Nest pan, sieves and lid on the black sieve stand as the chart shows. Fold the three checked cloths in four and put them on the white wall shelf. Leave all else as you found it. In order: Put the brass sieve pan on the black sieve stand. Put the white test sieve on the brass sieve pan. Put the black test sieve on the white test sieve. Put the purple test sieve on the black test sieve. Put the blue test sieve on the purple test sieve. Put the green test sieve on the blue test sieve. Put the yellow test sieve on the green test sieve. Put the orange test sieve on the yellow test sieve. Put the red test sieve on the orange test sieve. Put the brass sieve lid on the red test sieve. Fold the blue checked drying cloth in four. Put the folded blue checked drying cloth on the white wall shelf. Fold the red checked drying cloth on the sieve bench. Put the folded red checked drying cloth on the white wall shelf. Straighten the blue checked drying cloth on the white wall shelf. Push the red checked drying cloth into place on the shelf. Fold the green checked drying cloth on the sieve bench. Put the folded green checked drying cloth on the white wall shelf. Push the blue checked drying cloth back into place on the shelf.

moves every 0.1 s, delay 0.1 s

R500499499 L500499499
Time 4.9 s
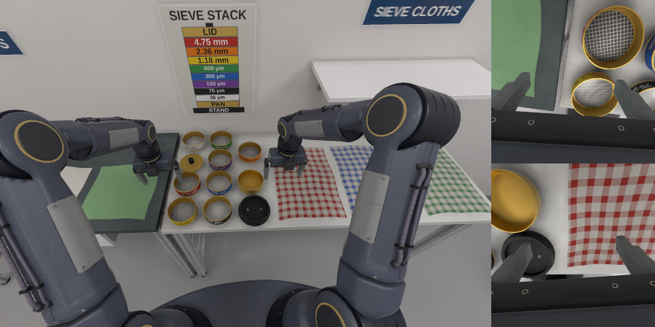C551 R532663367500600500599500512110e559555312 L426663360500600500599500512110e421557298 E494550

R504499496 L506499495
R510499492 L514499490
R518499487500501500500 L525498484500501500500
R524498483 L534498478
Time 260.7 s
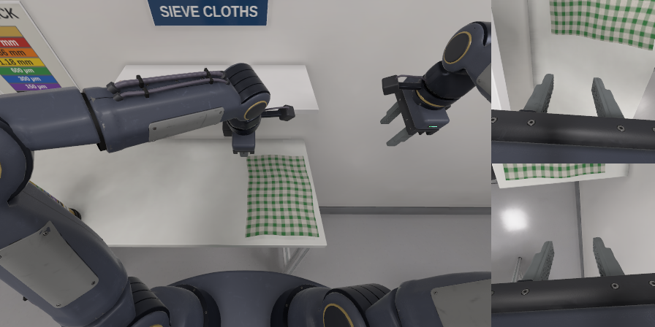C553 R585598345500597526500474597051e575538252 L498610348500593538500538407050e435538278 E500552

B499467500
B500479500
B500490500
hold
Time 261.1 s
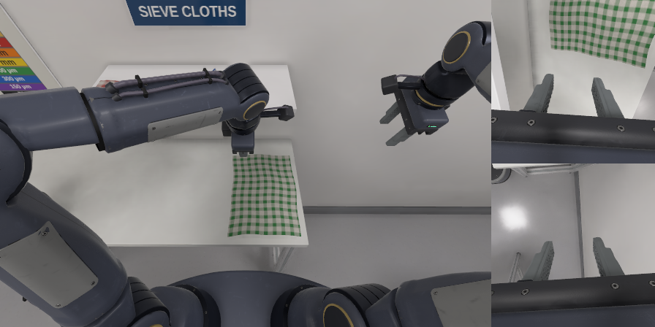C553 R585598345499597526500474597051e577538252 L497610348499593538500538407050e437538278 E500552

hold
hold
hold
hold
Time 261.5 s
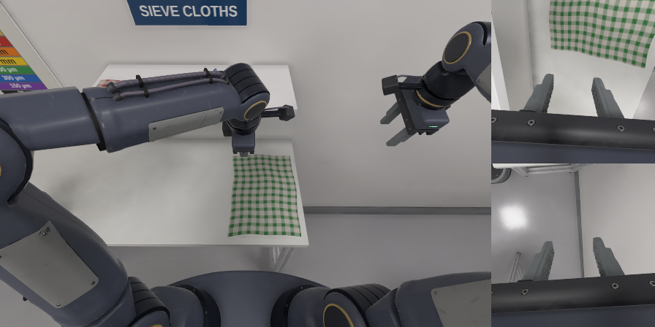C553 R586598345500597526500474597051e579538252 L498610348500593538500538407050e438538278 E500552

hold
hold
R493507499499500500500 L498507498499500500500
R487517498 L496516498497500500500
R481526499498500500500 L494525497495500500500
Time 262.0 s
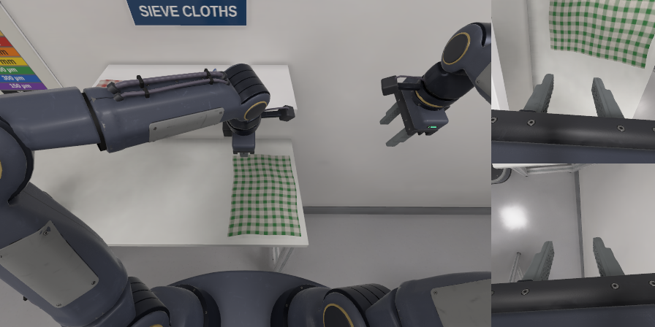C553 R585599345500597525500475597051e578538253 L498611347500593537500537407050e438538278 E500552

R477531499497500500500 L494529496494500500500
R474534498497500500500 L494531496494500500500
R475534498497500500500 L494532496494500500500
R474534498497500500500 L493532496493500499500
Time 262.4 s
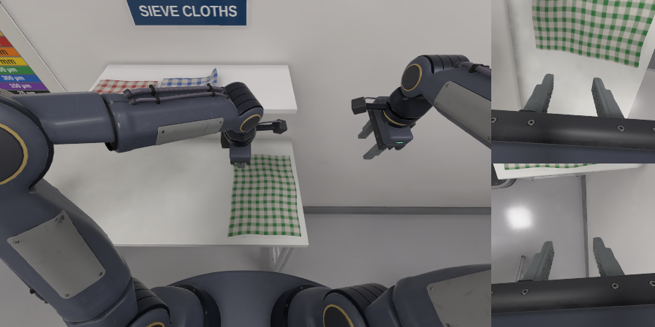C553 R575612345500598521500479598051e578538256 L496624346499596529500529404050e440539283 E500552

R475533498497500500500 L493531496493500499500
R475534498497500500500 L493531496494500500500
R474535498497500500500 L494533496494500500500
R475534498498500500500 L494532497494500500500
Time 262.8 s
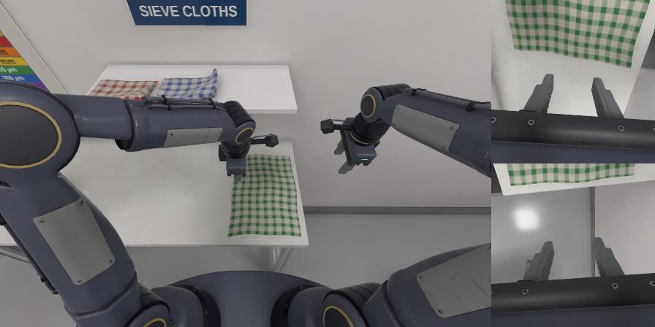C553 R565628345500599516500484599051e576538265 L493638345500598519500519402050e441542289 E500552

R475534498498499500500 L494532497493500500500
R475534498497499500500 L495531499494500500500
R475534499497500500500 L497531502495500500500
R478535501497500500500 L498531505496500500500
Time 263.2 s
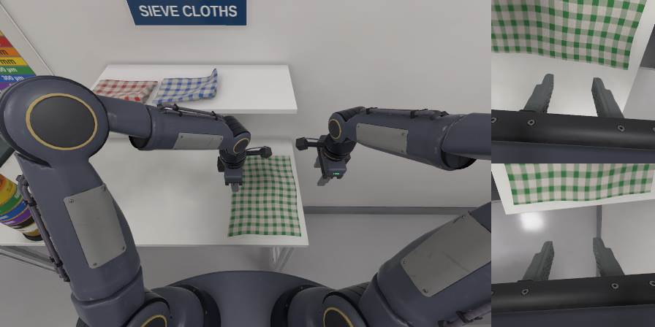C553 R554644344500599512499488599051e572539276 L491653344500600510500510400050e443547298 E500552

R482537503496500500500 L499531508497500500500
R487537507496500500500 L500529509498500500500
R490539510497500500500 L501530509497500500500
R493539512497500501500 L501529510497500499500
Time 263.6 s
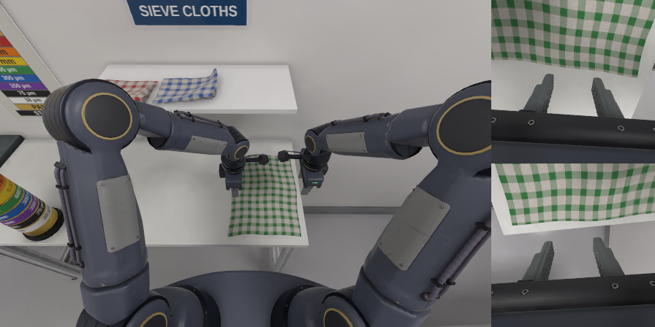C553 R546660346500600506499494600051e566545292 L491667348500600504500504400050e447555308 E500552

R495538513496500501500 L500528512497499499500
R496535517497500500500 L500526516
R497532521 L499524518500500500500
R498524519500500500500 L499517515
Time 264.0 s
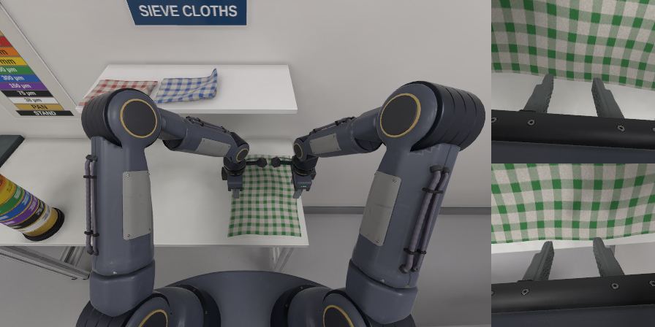C553 R543677353500600500499500600051e561556308 L491680354500600500501500400050e449565317 E500552

R499515514 L500510511
R500506507 L500504505
L500501501
hold
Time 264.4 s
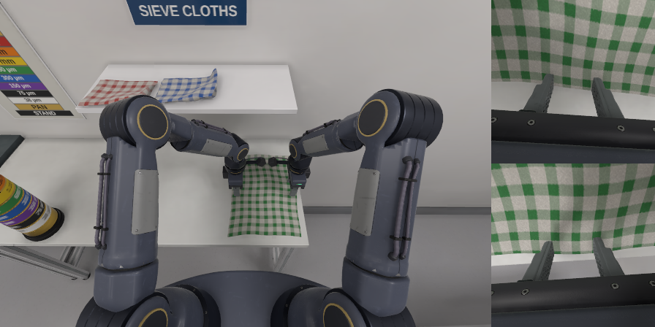C553 R543685359500600500499500600051e560563315 L491685359500600500501500400050e451570321 E500552

hold
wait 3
L501499499
hold
hold
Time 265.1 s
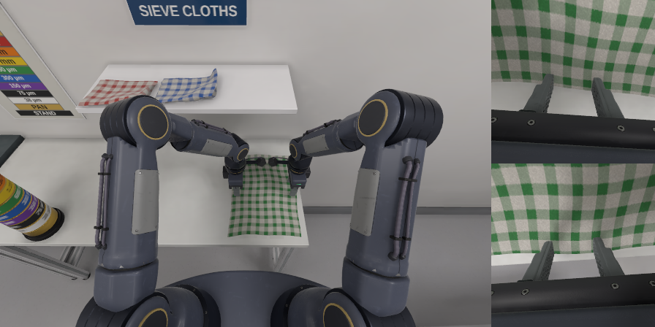C553 R543685359500600500499500600051e560563315 L491685359500600500501500400050e451570321 E500552

hold
R499501499 L499502499
R499503499 L499504499
R500505499 L500505500
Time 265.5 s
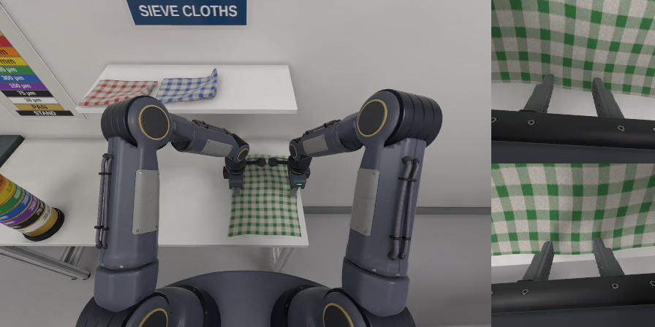C553 R543686359500600500499500600051e560563316 L491686359500600500500500400050e451570321 E500552

R500507499 L500506500
R500508499 L499508499
R500507499 L499507498
R500505499 L500505499
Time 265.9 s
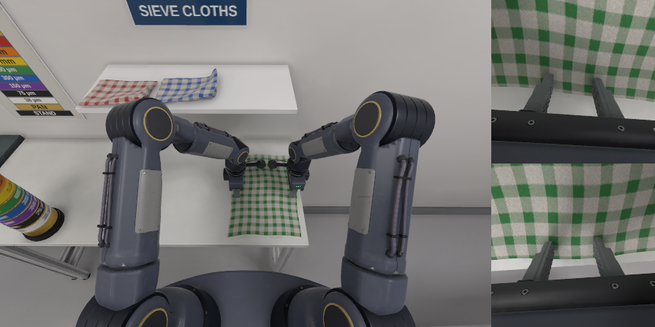C553 R543689359500600500499500600051e560565317 L491689359500600500500500400050e452572322 E500552

R500503499 L500503499
L500502499
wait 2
R500502499500500500493 L500502499500500500495
hold
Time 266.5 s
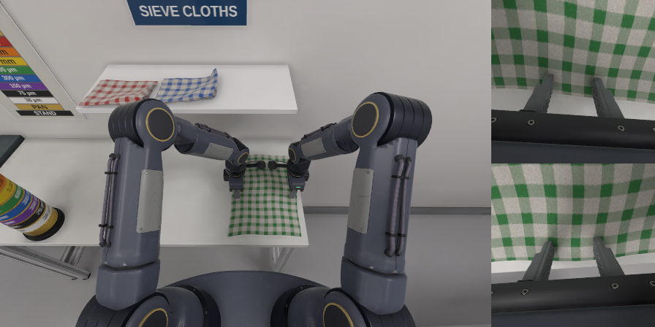C553 R543690359500600500499500600051e559566318 L491690359500600500500500400050e452573323 E500552

L500502499500500500495
hold
hold
hold
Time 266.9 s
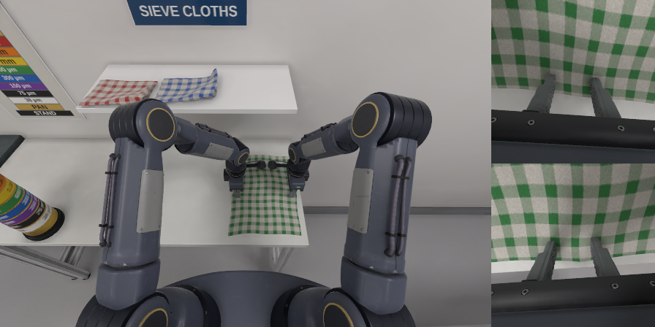C553 R543690360500600500500500600044e559566318 L491690359500600500500500400045e452573323 E500552

R500502499500500500495 L500502499500500500494
hold
hold
hold
R499502498500500500494 L499502498500500500495
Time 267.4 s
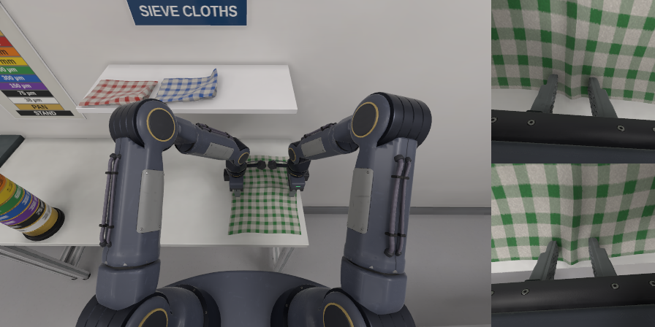C553 R543690360500600500500500600039e559567318 L491690359500600500500500400039e453573323 E500552

hold
hold
hold
R500502498500500500495 L499502499500500500494
hold
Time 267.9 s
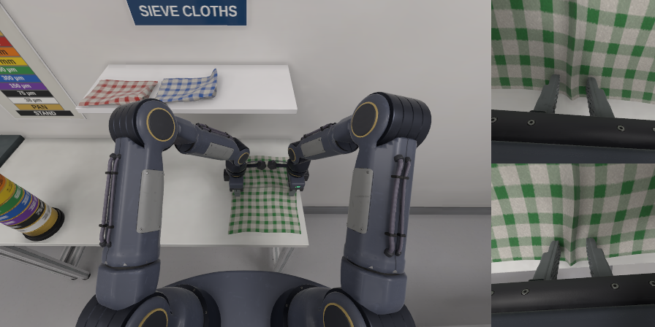C553 R543690360500600500500500600033e559566318 L491690359500600500500500400034e452573323 E500552

hold
hold
R500502499500500500495 L499502499500500500495
hold
hold
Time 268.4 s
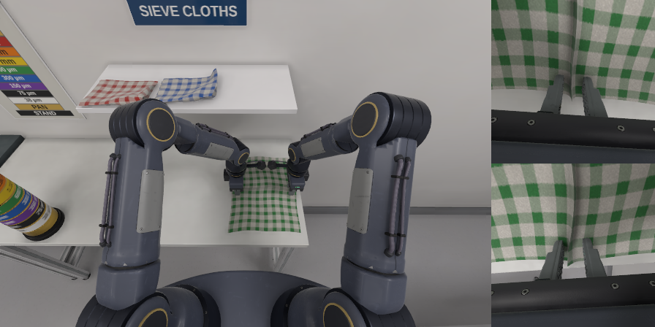C553 R543690360500600500500500600024e559566318 L491690359500600500500500400023e452573323 E500552

hold
R500502499500500500494 L500502498500500500495
hold
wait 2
R500502498500500500495 L499502499500500500494
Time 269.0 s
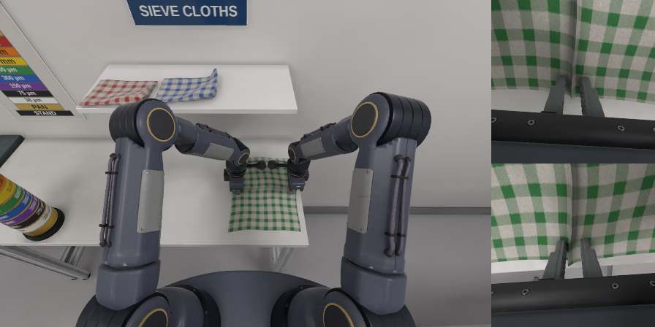C553 R543690360500600500500500600018e559566318 L491690359500600500500500400019e453573323 E500552

hold
hold
hold
R500502498500499500493 L499502499500499500493
R500502498500500500493 L499502499500499500493
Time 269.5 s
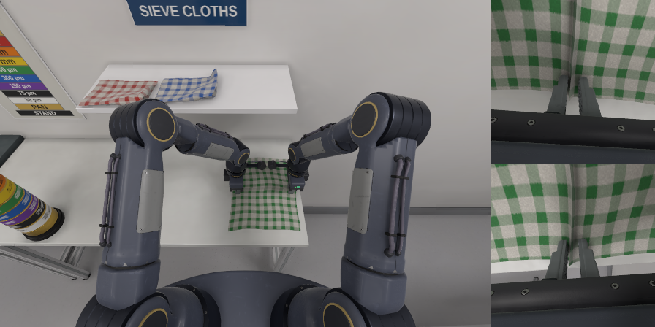C553 R543690360500600500500500600014e559566318 L491690359500600500500500400013e453573323 E500552

R500502499500500500495
hold
hold
hold
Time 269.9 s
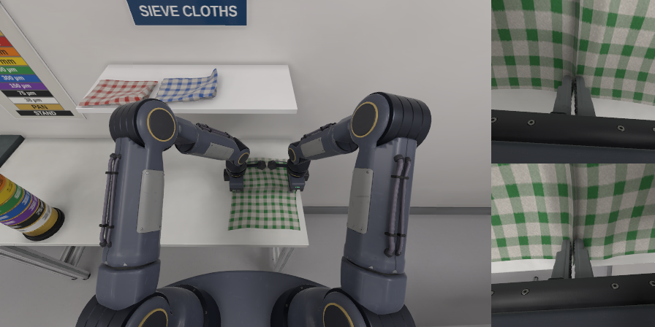C553 R543690360500600500500500600002e559566318 L491690360500600501501501400004e453573323 E500552

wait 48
R499501498e497501501 L500501498
R499499498e497500500 L500500498
Re499501501
L499500498500500499495
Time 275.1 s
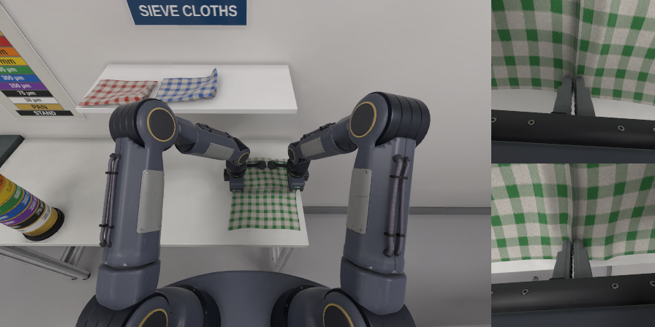C553 R543690359500600500499500600002e558566318 L491690359499600500501500400003e453573323 E500552

R500500499
hold
hold
hold
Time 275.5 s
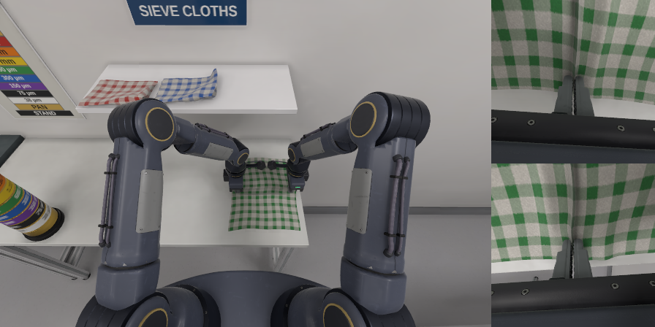C553 R543690359500600500499500600002e559566318 L491690359500600500501500400002e452573323 E500552

hold
hold
hold
R501500499
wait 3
R499493498502500500500 L499493498502500500500
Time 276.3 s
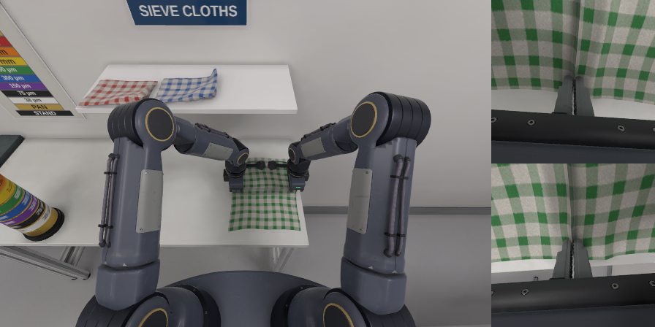C553 R543690359500600500499500600002e559566318 L491690359500600500501500400002e452573323 E500552

R498485497505500500500 L498485497505500500500
R496476496509500500500 L496476495508500500500
R494472495510500500500 L494471495510500500500
R493469496510500500500 L493469497510500501500
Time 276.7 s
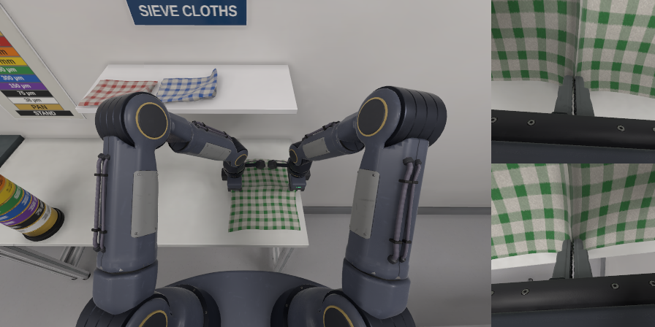C553 R542683358500600509499491600002e558560313 L490683358501600509501509400002e452567318 E500552

R491469498509500500500 L492470499509500501500
R490471501507500500500 L490471500507500500500
R489470502506500500500 L489470501507500500500
R489470501506500500500 L488470501507500500500
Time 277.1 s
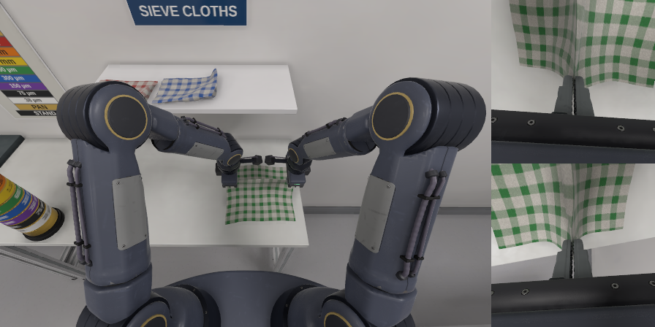C553 R537668358500597522500478597002e555548300 L486668358500597523501523403002e449553306 E500552

R488470502507500500500 L488470502506500500500
R487471502507500500500 L487471502506500500500
R486472503506500500500 L486472503506500501500
R483473505505500499500 L484473505506500501500
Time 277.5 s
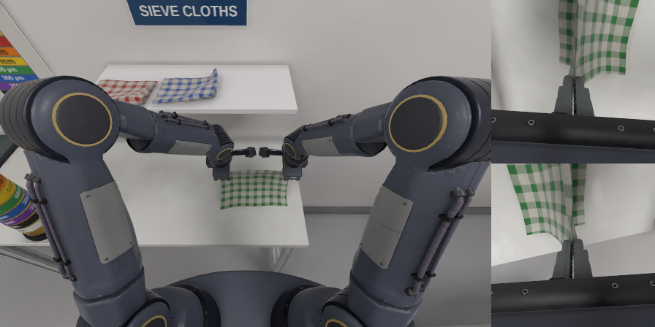C553 R533657359499595531500469595002e554544293 L481657359500595531501531405002e445547298 E500552

R482476506505500499500 L482476507505500500500
R485482506504500500500 L484482506503500500500
R490488504e493498495 L489488503502500500500
R495493502501500500500e495499497 L495493501502500500500
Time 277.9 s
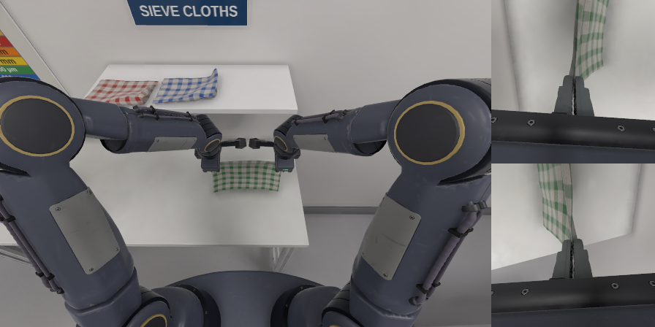C553 R526647362500593537500463593002e551541287 L474647362500593537501537407002e438543290 E500552

R498498499501500500500
hold
hold
hold
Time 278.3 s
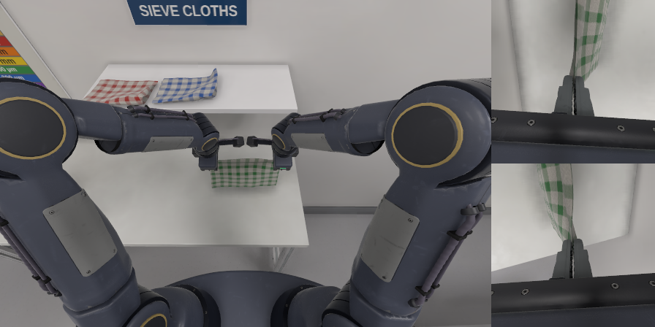C553 R525646362500593538500462593002e550540287 L473646362500593538500538407002e438543290 E500552

R500499499
hold
hold
hold
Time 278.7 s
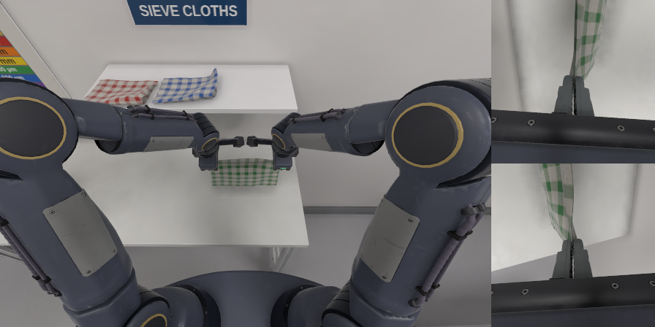C553 R525646362500593537500463593002e550540287 L473646362500593538500538407002e438543290 E500552

hold
hold
hold
hold
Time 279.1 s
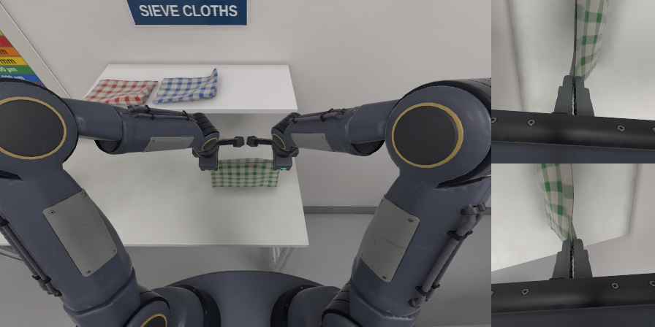C553 R525646362500593537500463593002e550540287 L473646362500593538500538407002e438543290 E500552

Le495502503
hold
Le491504505
R500501495 L499501496
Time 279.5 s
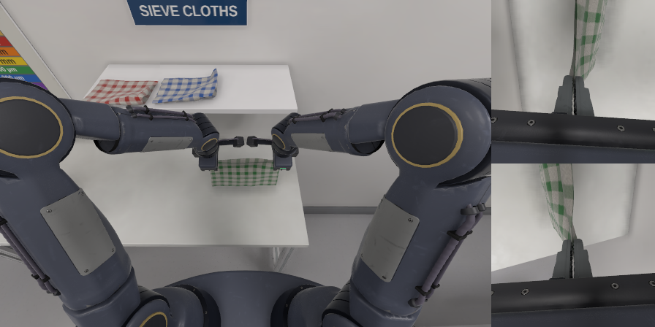C553 R525647362500593537500463593002e550540287 L473647362500593537500537407002e435544291 E500552

R498504490499500500500 L497504491499500500500
R496506485 L496506485
R495509481499500500500 L495508481499500500500
R496511479498500500500 L496510479498500500500
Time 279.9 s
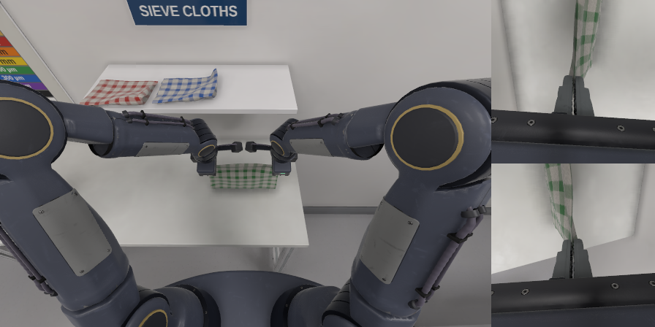C553 R523650356500593536500464593002e549540285 L471649356500593536500536407002e434543289 E500552

R497512480498500500500 L497512480498500500500
R497514480498500500500 L497514481498500500500
R498515481 L498515481
R499515483499500500500 L499516482499500500500
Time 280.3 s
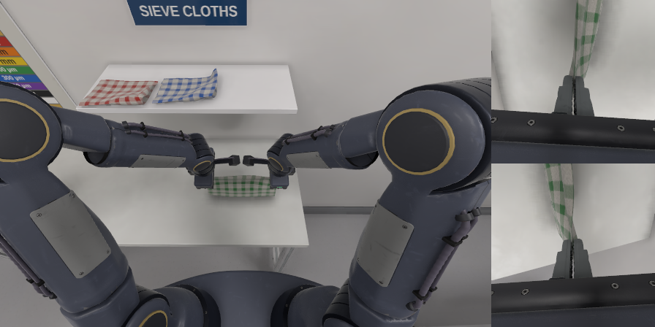C553 R522655349500594534500466594002e547540285 L470655349500594534500534406002e434543289 E500552

R500515483499500500500 L500516483499500500500
R500516483499500500500 L500516483498500500500
R501517483499500500500 L500516482
R500516483499500500500 L500516483499500500500
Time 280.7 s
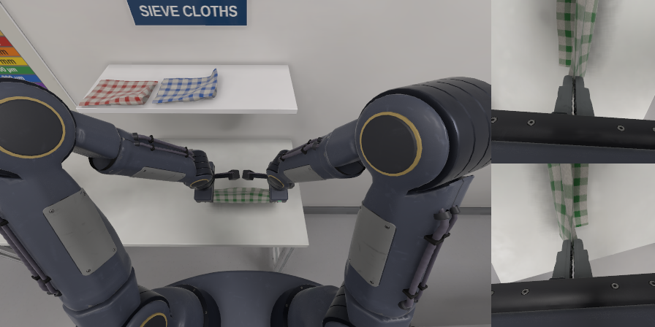C553 R522662342500595532500468595002e542540286 L470662342500595532500532405002e437543290 E500552

R500516483499500500500 L501517483
R500516483499500500500 L500517483499500500500
R501516483498500500500 L500516483
R501516482 L500516483499500500500
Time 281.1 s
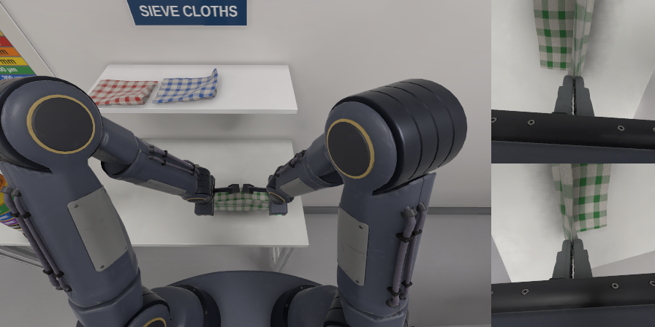C553 R522670335500595530500470595002e534542287 L470670335500595530500530405002e443544293 E500552

R500516482 L501516483e517505509
R500516482 L500516482499500501500e514507511
R500516482499500500500 L500516482e508509513
R500516483 L500515482499500500500e500511516
